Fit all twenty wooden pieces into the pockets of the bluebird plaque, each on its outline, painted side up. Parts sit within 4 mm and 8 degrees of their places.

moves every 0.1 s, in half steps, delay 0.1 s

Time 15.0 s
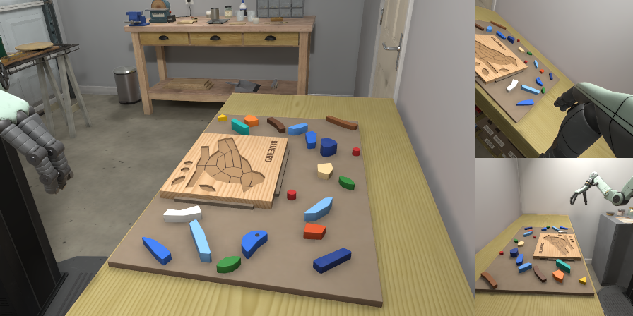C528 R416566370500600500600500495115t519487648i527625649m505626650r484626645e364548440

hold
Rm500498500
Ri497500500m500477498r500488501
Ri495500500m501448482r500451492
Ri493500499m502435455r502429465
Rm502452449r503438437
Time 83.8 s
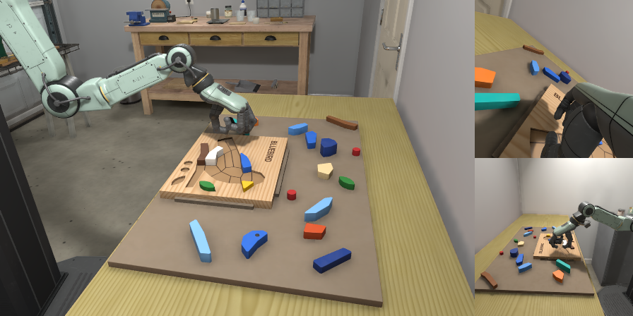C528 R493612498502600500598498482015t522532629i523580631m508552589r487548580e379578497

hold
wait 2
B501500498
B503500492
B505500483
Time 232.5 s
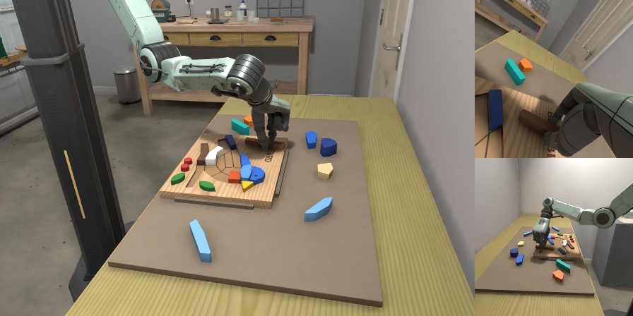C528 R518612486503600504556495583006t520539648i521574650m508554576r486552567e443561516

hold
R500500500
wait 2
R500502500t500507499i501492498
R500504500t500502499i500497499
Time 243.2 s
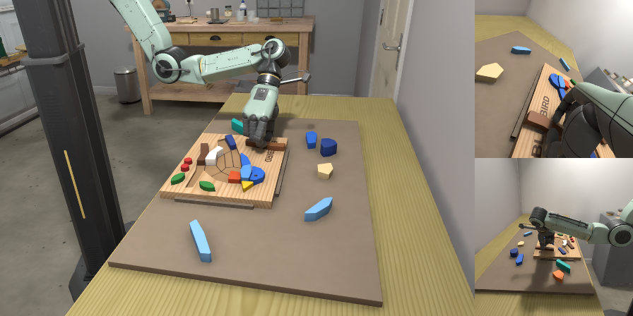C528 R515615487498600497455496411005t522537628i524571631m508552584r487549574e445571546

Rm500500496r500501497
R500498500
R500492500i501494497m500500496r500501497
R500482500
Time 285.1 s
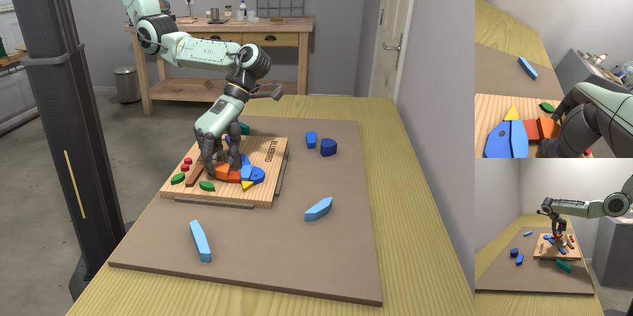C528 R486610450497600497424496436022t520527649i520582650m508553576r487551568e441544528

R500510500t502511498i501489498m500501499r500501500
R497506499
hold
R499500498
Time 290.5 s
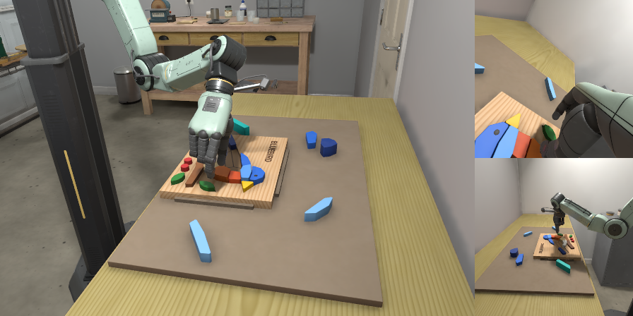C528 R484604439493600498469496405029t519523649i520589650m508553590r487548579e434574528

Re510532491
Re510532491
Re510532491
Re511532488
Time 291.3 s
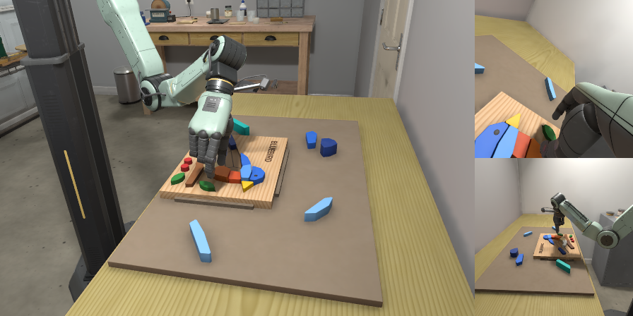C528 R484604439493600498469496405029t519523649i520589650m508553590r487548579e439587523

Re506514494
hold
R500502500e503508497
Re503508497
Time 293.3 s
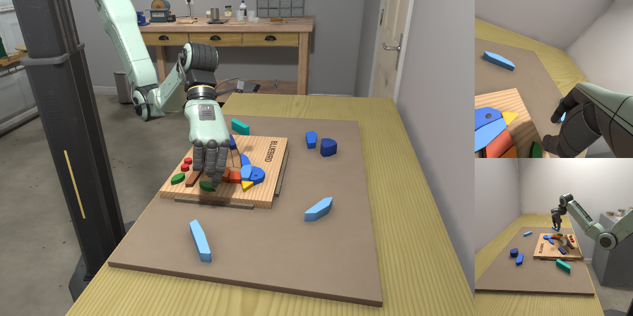C528 R482604427488599493531497405009t520537647i521577649m508553588r486549578e432592518

R495500477497464503500
R496500476499464503500
R496500476499464503500
R496500476497464503500
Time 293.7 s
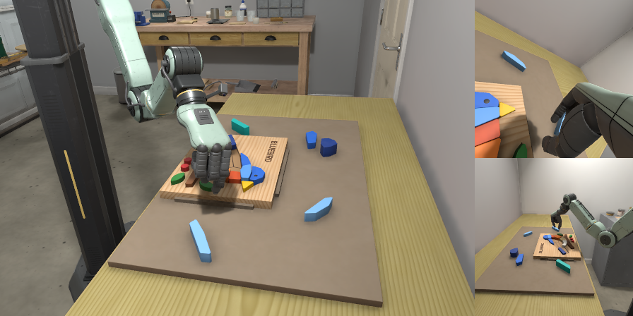C528 R482604421488599488556497417017t520531648i520582650m508553590r487548580e429591514

R495500477497464503500
R495500477498464501500
R495500477498464501500
R494500475497464503500
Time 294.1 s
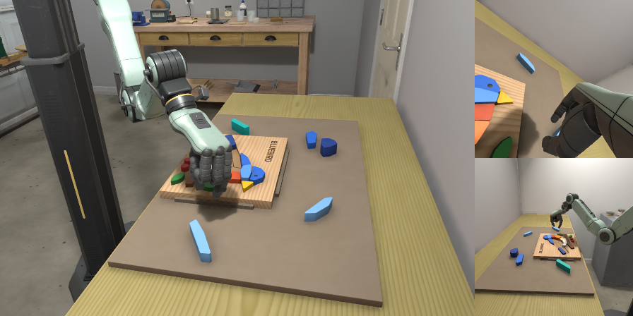C528 R481604415490598483577497436017t520531648i520582650m508553590r487548580e426588509

R496500474496464501500
R496500476496464501500
R495500477496464501500
R495500477496464501500
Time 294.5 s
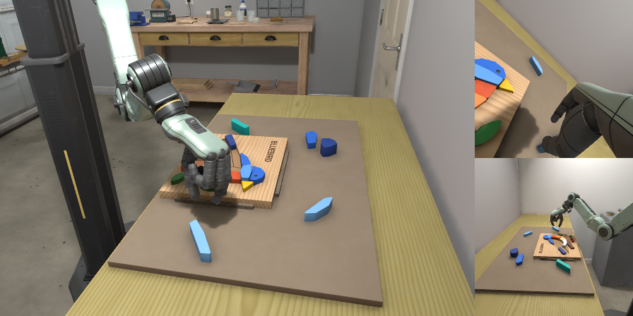C528 R480604410494597478592497461017t520531648i520582650m508553590r487548580e424584502

R494500475496464501500
R495500477496464501500
R495498477496464499500
R495498477496464499500
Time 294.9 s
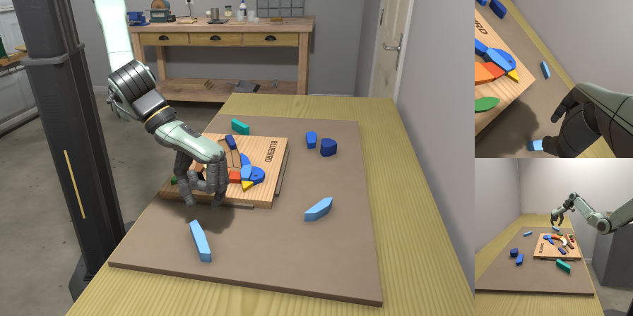C528 R479604404500596474599497488017t520531648i520582650m508553590r487548580e422578494

R492500475496464499500
R494500475496464499500
R495500477497466499500
R496500480498470501500
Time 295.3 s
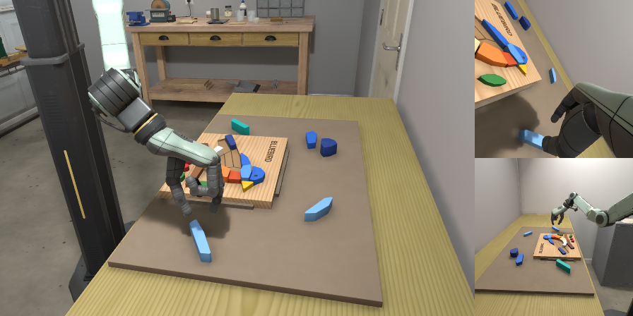C528 R478604398508596472599496516017t520531648i520582650m508553590r487548580e421569485

R494502483498476501500
R496506487497480499500
R497514490497486499500
R500522494498492501500
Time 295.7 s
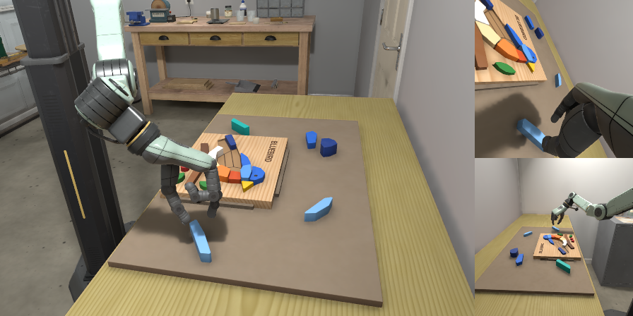C528 R477606395513595472595496531017t520531648i520582650m508553590r487548580e421562479

R499524498500496500500
R500520500500498500500
R500512500
hold
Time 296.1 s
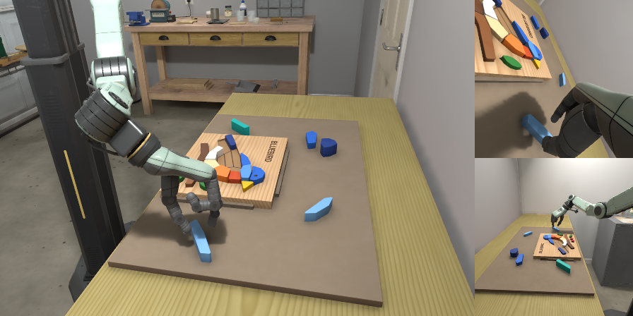C528 R478611395513595472594497534017t520531648i520582650m508553590r487548580e421561479

hold
R500506500
R500514500
R500520500
R498520501
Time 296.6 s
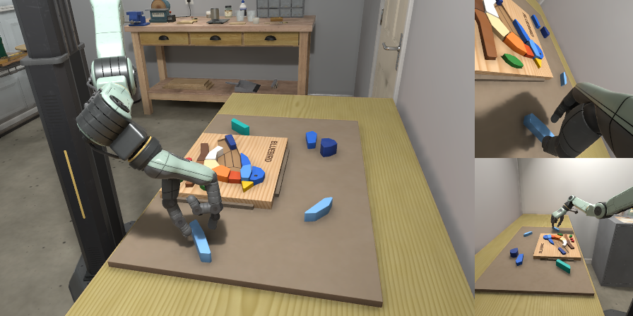C528 R478613395513595472594497533017t520531648i520582650m508553590r487548580e421561479

R498516501
R500508500
R500504500
hold
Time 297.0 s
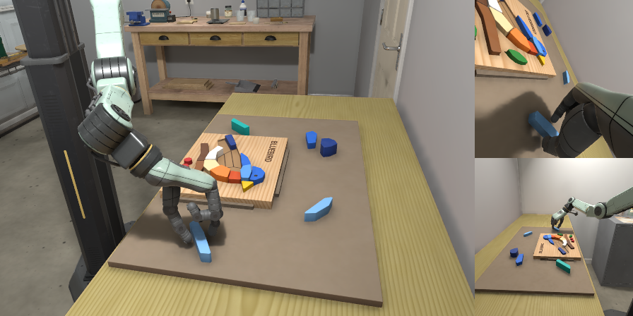C528 R477616395513595472594497533017t520531648i520582650m508553590r487548580e421561479

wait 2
Rt500503500i500496500
Rt500505500i500495500
Ri501495500
Rt500504500i501494500
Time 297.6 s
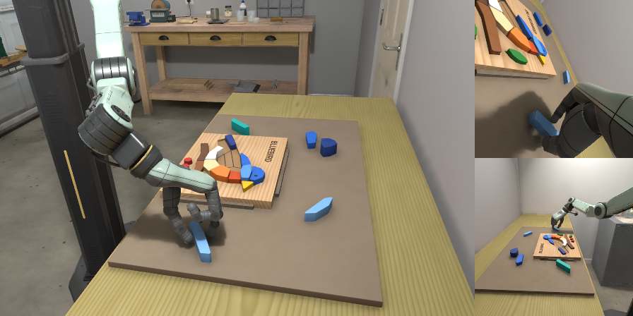C528 R477616395513595472594497533012t520534648i520578650m508553590r487548580e421561479

Rt500503500i501495500
Rt500503500i500495500
Rt499500500i500498499
Rt500504499i500495498m500500498r500501498
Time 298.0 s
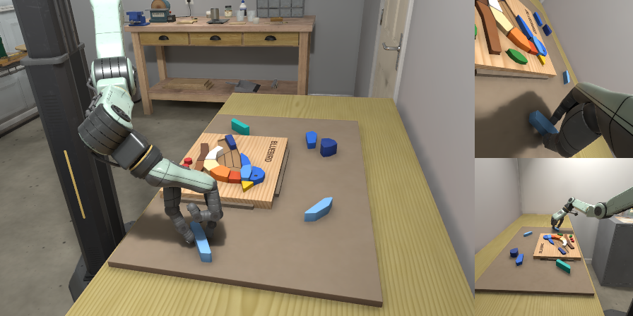C528 R477616395513595472594497533008t520536649i521574651m508553590r487548580e421561479

Rt501508498i501491497m500499496r500500496
Rt501510497
Rt501510497i501491497m500500496r500500496
Ri501491498m500500496r500500497
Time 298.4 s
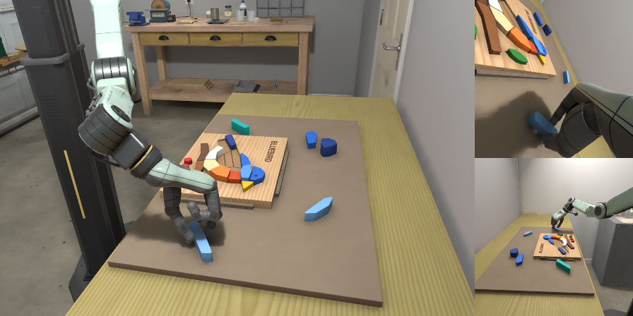C528 R477616395513595472594497533006t519537648i521573650m508552586r487548576e421561479

Rm500500496r500500497
Rm500500496r500500497
hold
R501494502m500500496r500501497
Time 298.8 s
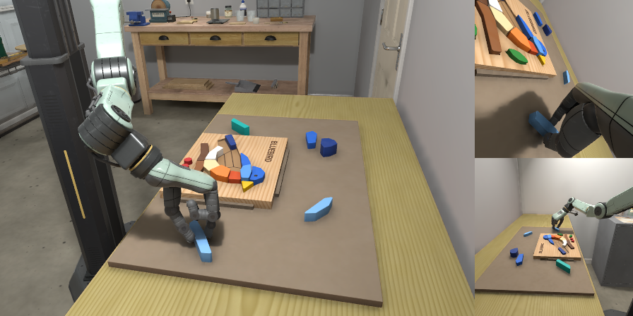C528 R477616395513595472594497533006t519537648i521573650m508552581r487548572e421561479

R501486502
R501474502m500500497r500501497
R502462506m500501497r500501498
R504456518500502500500
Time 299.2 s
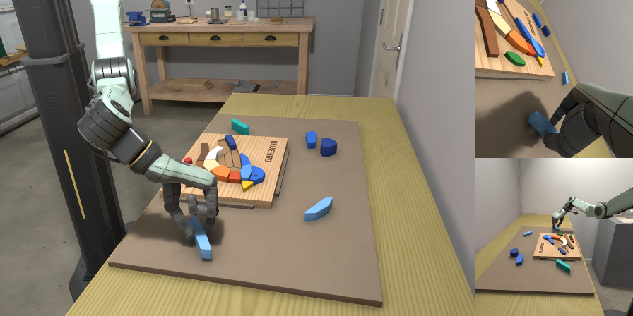C528 R477612395513595472594497533006t519537648i521573650m508553578r487549569e421562479

R507458534m500501498r500502499
R513470553500504500500
R516488568500506500500
R517500579500508500500
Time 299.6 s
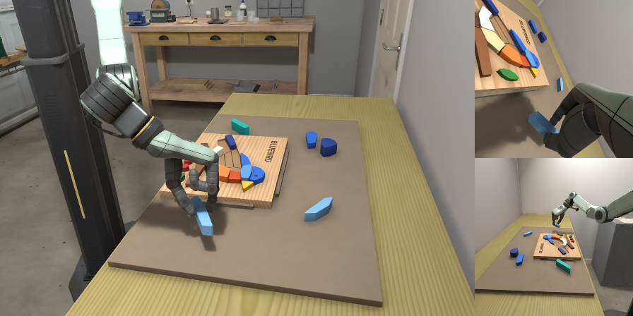C528 R479604404512595471595497531007t519537648i521573650m508554576r487551568e421572488

R519502586502508499500
R521502592502508499500
R521500592502506499500
R519500593502506499500
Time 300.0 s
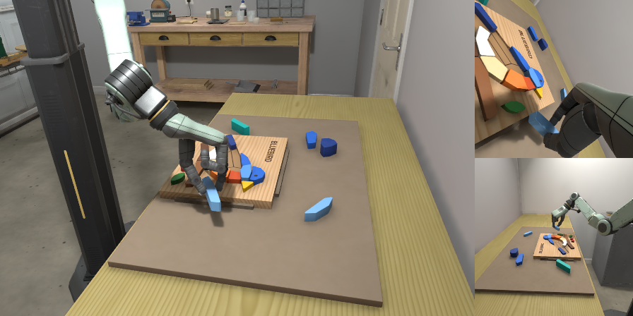C528 R483604423511595470597497525007t519537648i521573650m508554575r487551568e422586503

R521502592502508499500
R521502592502508499500
R521500590501508502500
R521500592501508502500
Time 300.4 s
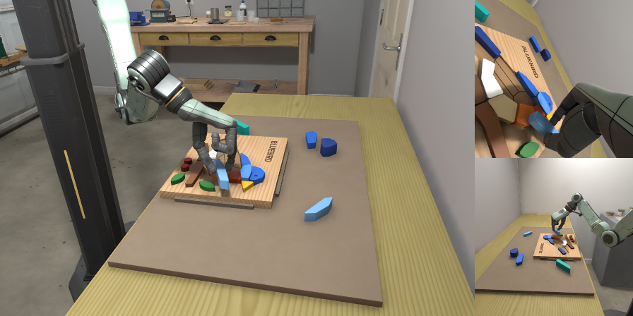C528 R488604444509595470598496519007t519537648i521573650m508554575r487551568e422595518

R521502592502506499500
R518502589502506499500
R516500581502508499500
R516500570502506499500
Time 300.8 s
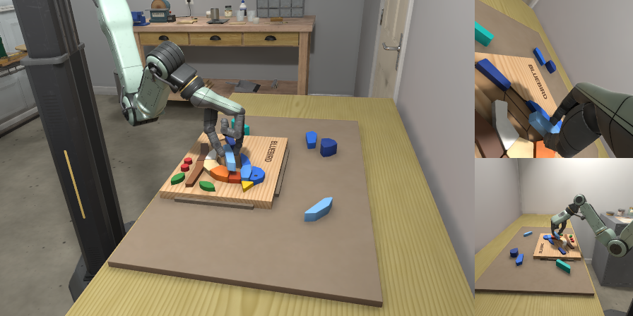C528 R492604464507595469599497513007t519537648i521573650m508554575r487551568e420601531

R514502556500504500500
R509504541
R507504527502502499500
R504506518
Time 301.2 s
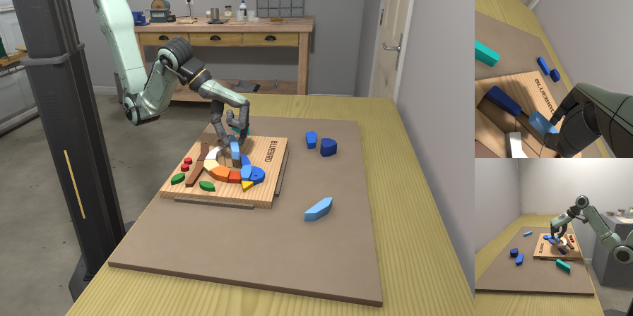C528 R494604475506595469599497510007t519537648i521573650m508554575r487551568e419603538

R502506508
R501504502
hold
hold
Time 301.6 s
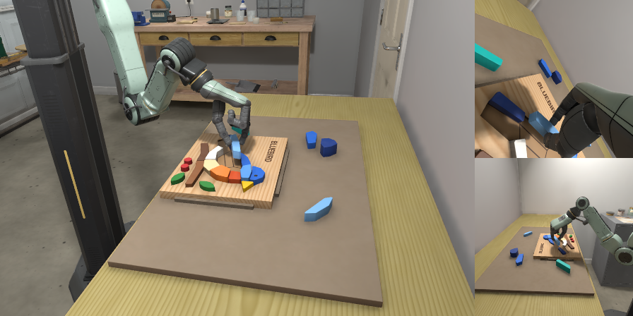C528 R495605477506595470599496509007t519537648i521573650m508554575r487551568e418603539

hold
R500502500
R500506500499502498500
R500508500
R500508500
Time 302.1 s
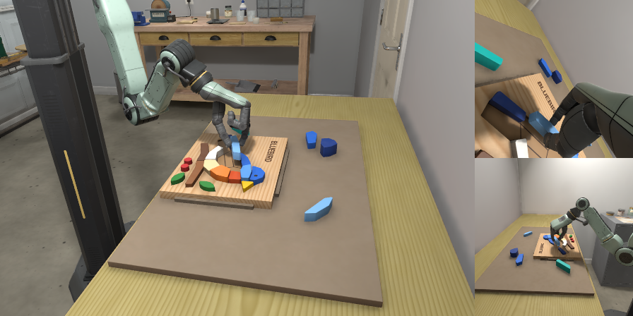C528 R495607477507595470600495508007t519537648i521573650m508554575r487551568e417603540

R500508500
R500510500
R500510500
R500508500
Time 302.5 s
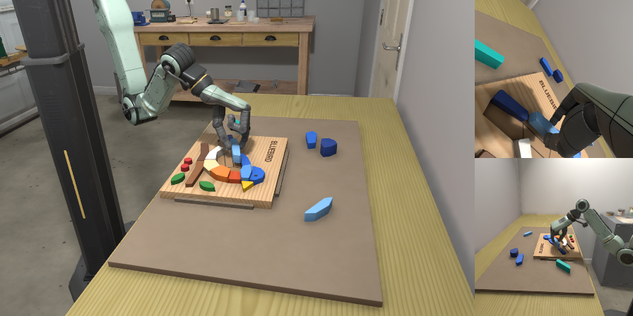C528 R495609477507595470600496508007t519537648i521573650m508554575r487551568e416604541

R500508500
R500508500
R500510500
R501510502
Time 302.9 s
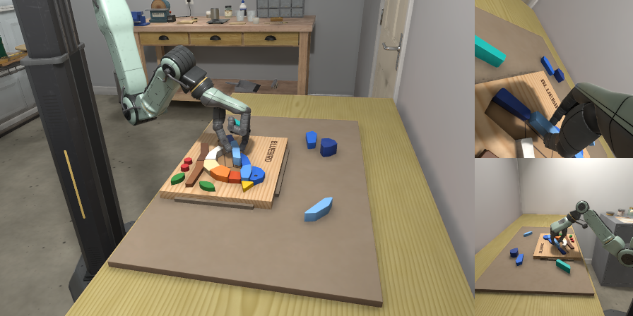C528 R495611477507595469600495508007t519537648i521573650m508554575r487551568e416604542

R501506504
R501502504500498500500
hold
hold
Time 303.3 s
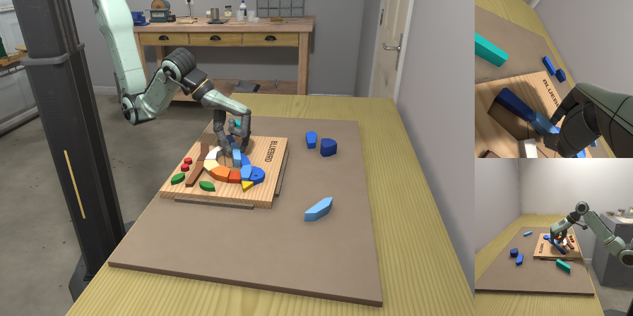C528 R495612477507595470599496509007t519537648i521573650m508554575r487551568e415604542

Rt501507499i501493498
R500500500t500502499i500498499
Rt500499500i500501500
hold
Rt500499500i500501500
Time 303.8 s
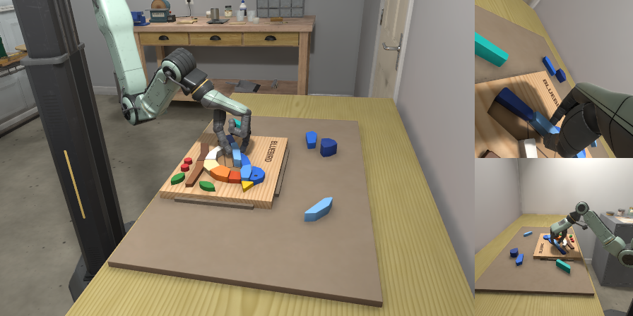C528 R495612477507595470599495509009t519536648i521574650m508554575r487551568e415604542

Ri500501500
Rt500497500i499503500
R500496500t500496500i499504500
R500492500t500497500m500500501r500500501
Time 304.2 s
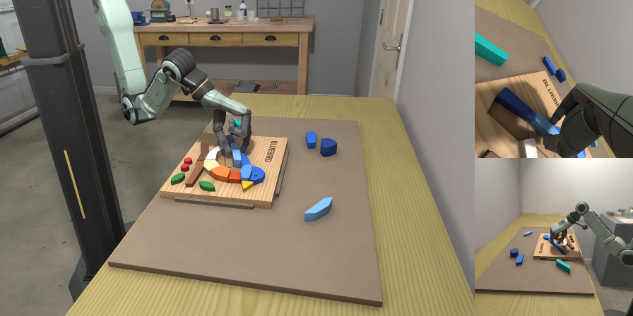C528 R495612477507595470599496509012t519534648i521576650m508554575r487551568e415604542

R500482500i499503500m500500502r500498505
R501472502i500502500m500499509r500499506
R501470502t501501501m500499506r500499506
R500474500m500499509r500499506
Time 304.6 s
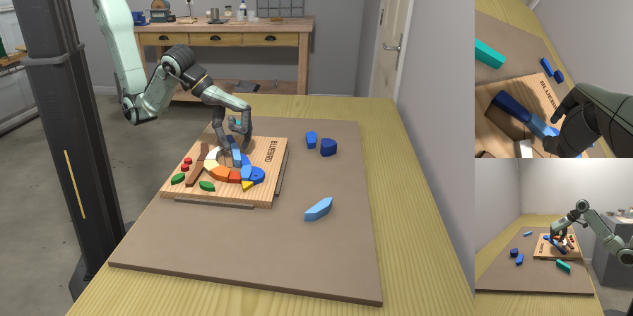C528 R495607477507595469599495509015t519532648i520580650m508553581r487550573e417603540

R500484500m500500506r500498505
R500494500m500500506r500499504
hold
hold
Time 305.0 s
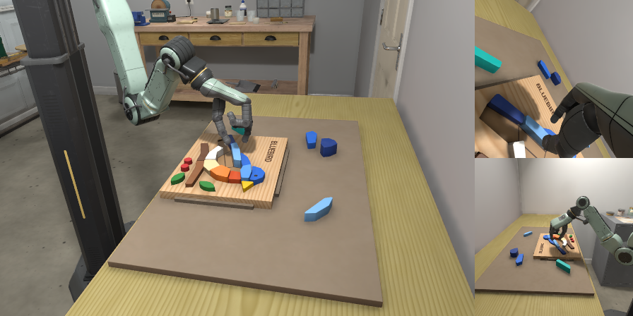C528 R495604477507595470599495509014t520533649i520580650m508552589r487549579e418603539

hold
Rt499496500i499504500m500500501
Rt499484502i498518502
Rt500470502i499533501
Rt501465499i500536498
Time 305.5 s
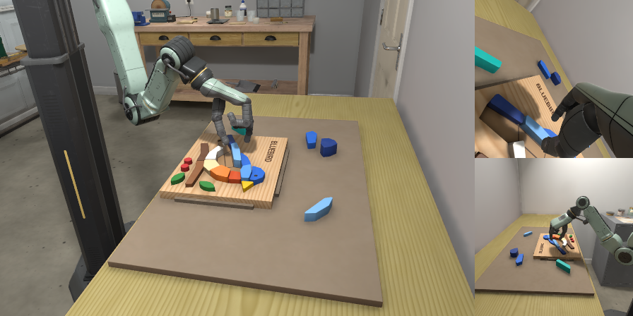C528 R495604477507595470599495509037t519518651i519598653m508552590r487549579e418603539

Rt501469496i501525496
Rt500481496i501514496
Ri500506498
hold
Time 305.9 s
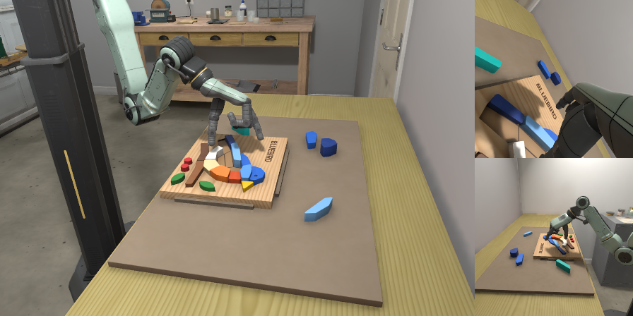C528 R495604477507595470599495509081t519488647i520624648m508552590r487549579e418603539

Rt500503501i500497501
R504500494503502501500t500509501i500489502
R512498484504506501500t500513501i500486502
R522496470509512501500t500513501i500486501
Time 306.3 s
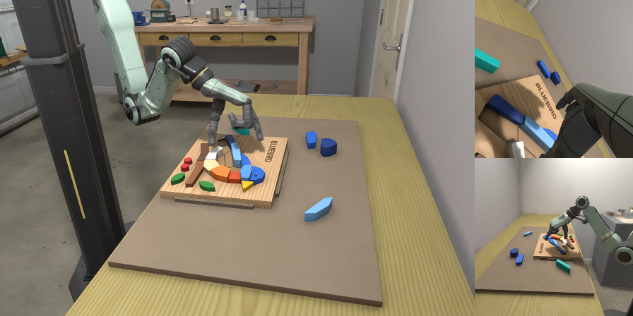C528 R496604476506596471600496507069t520496649i520615650m508552590r487549579e420602537

R531496459515516500500t500511500i500489500
R540498447518522498500t500511500i500489497
R545498437521526500500t500510496i500489491
R548498434522526497500t500511490i501489486
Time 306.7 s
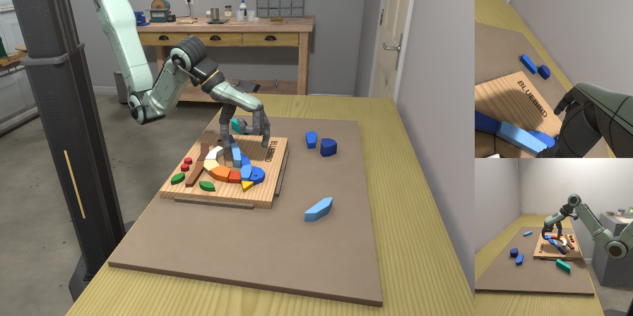C528 R505604465502599484599496491047t520510648i520599647m508552590r487549579e428597526

R547498432522528495500t502511484i502491484
R547498432522528495500i502491489
R547498432521528493500t502506489i502491494
R546498433520528491500t501507494i501492498
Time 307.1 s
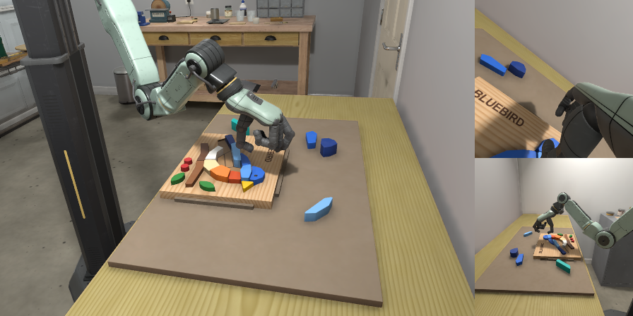C528 R515604451503600502595497469029t522521632i522586631m508552590r487549579e437588514

R546500433520528489500t500509497i500497500
R546500433519528488500
R546500433519530488500t499500500i501496499m500500499r500500499
R546500433518530486500t500495500i500498500m499500500r500500501
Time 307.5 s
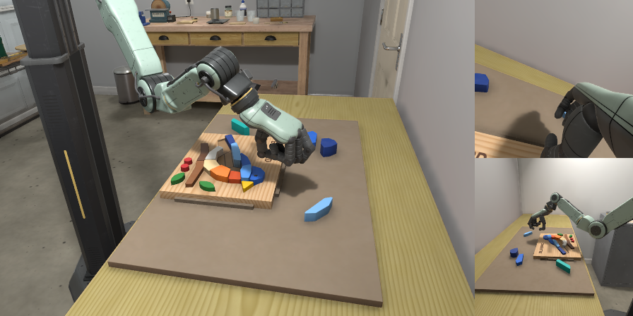C528 R526604437512598517586498449019t522529629i523582631m508552590r487549579e442578503

R546500433516528484500t500498500
R542500436514526485500t501503500
R538500442514526485500
R532504450510524486500t500502499i500498499m501500500
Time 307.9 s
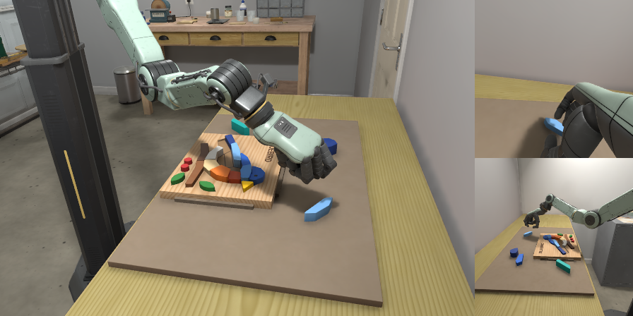C528 R536603423527593526574498433018t522529629i523581631m507552590r487549580e447566494

R527510460507518489500t501506498i501494498m501500497r500500497
R519518473506512492500t500502500i500501500m501500500r500500499
R513528481503510495500m500500501
R507532489501506496500i500503501r500500501
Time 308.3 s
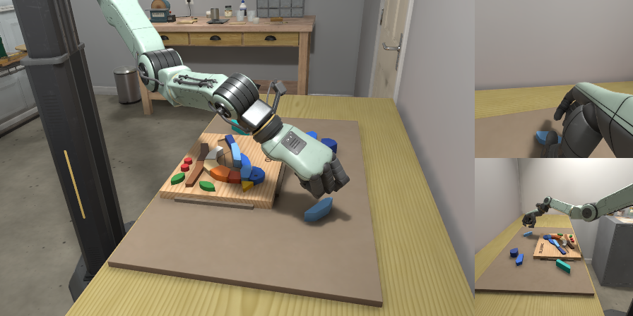C528 R541607416535590528566498425015t522532629i523580630m508552589r487549579e449560490

R505530496i500501500
R501520497
R500508500
R500500500500502500500
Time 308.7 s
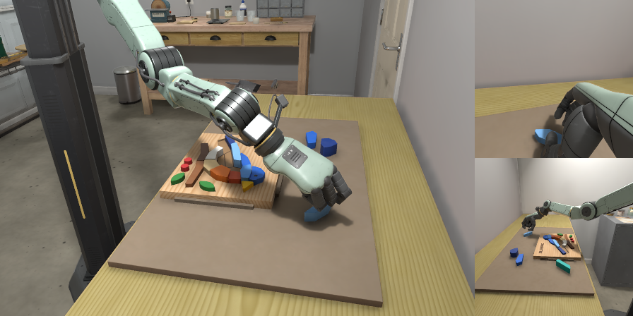C528 R542612415536589528566497425016t522532629i523581630m508552590r487549579e449559490

hold
hold
R499510503
R499520503
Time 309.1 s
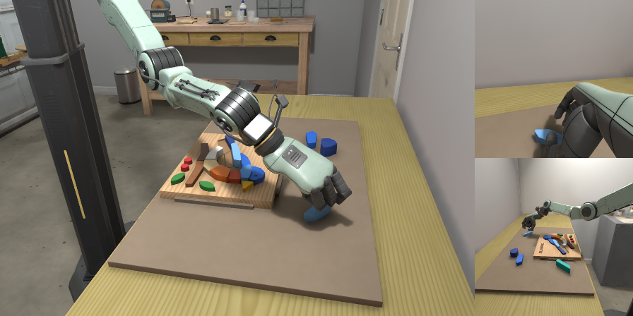C528 R542612416536589528565497424016t522532629i523581630m508552590r487549579e449559490

R500528500
R500528500
R500520500
R500512500
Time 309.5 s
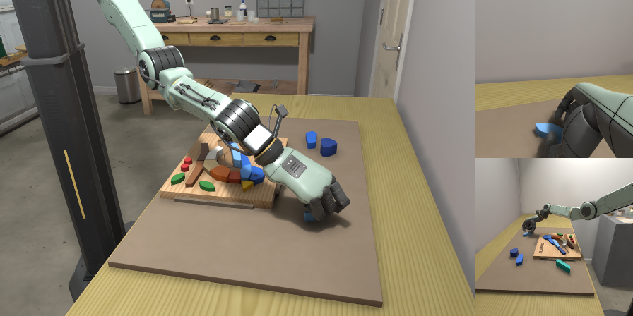C528 R542618416536589528565497424016t522532629i523581630m508552590r487549579e449558490

R500504500
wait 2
Rt500502500i500499500
Rt500505500i500495501
hold
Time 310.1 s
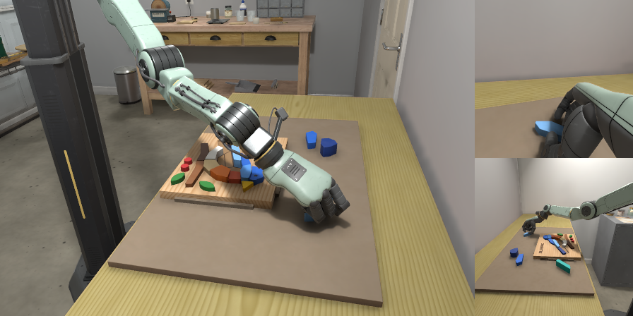C528 R542619416536589528565497424013t522533629i523580630m508552590r487549579e450558490

Ri501495500
Ri501494500
Rt500501500i501494500
Rt500502500i500495500
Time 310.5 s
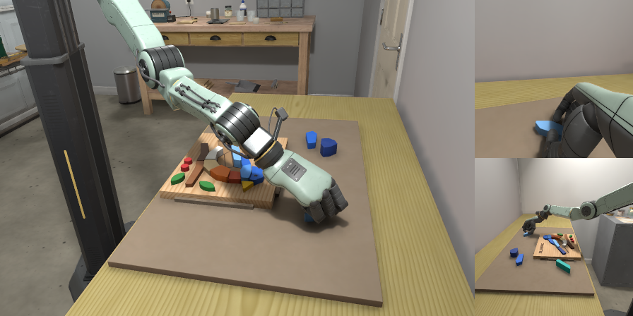C528 R542619416536589528565497424006t522537629i524573631m508552590r487549579e450558490

Rt500498499i500499499
Rt500501498i500497498m500500499
Rt501504497i501495497m500500496r500500497
Rt501506498
